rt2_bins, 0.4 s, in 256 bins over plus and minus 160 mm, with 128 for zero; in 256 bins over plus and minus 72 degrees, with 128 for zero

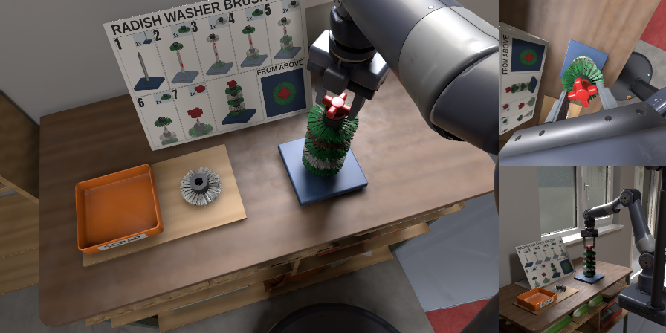R 539 -1 237, 0 0 -100, -71 -71 0, 53. Base. Camera 191 171 718, 47 -1 -88, -14 -99 -6

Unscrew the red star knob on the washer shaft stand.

0 128 128 128 127 129 208 163 128 128 128
